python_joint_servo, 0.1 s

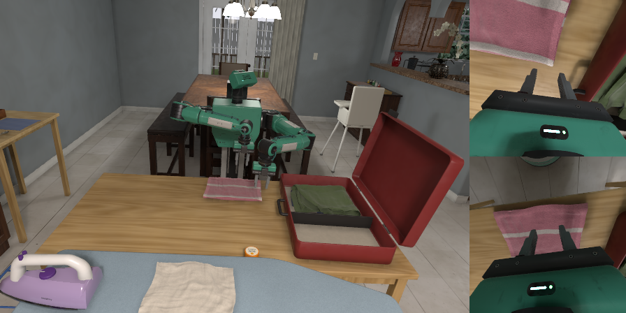R joints 110 13 -100 96 108 -85 77, 532 30 928, 0 -4 -100, -4 100 -4, 46. L joints 90 22 -81 69 89 -96 45, 721 124 896, 1 -5 -100, 2 100 -5, 45. Torso joints 487. Base. Camera 2038 -70 1633, -91 4 -41, 1 100 6
right.servo_j([1.920, 0.227, -1.752, 1.670, 1.890, -1.482, 1.350])
right.gripper.move(0.046)
left.servo_j([1.579, 0.392, -1.417, 1.202, 1.549, -1.676, 0.794])
left.gripper.move(0.045)
torso.move(0.487)
base.move(0.000, 0.000, 0.000)

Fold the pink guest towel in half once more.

right.servo_j([1.911, 0.128, -1.764, 1.580, 1.895, -1.473, 1.399])
left.servo_j([1.580, 0.393, -1.417, 1.204, 1.549, -1.676, 0.796])
